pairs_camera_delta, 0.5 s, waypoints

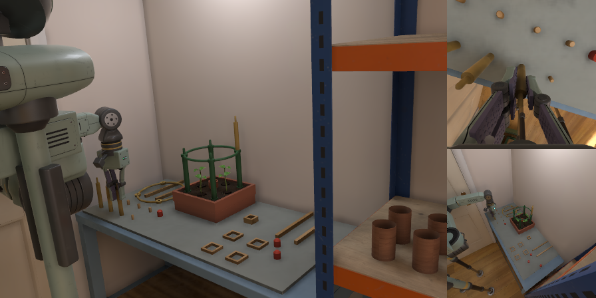R -336 143 1362, 8 97 25, 93 3 -38, 12. Base. Camera 543, -7 -96 -25

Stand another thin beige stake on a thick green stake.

position x=-1 y=-12 z=-3 rotation rx=+0.1 ry=+0.0 rz=+0.0 grip=-3 | base forward=+0 left=+0 turn_left=+0.0
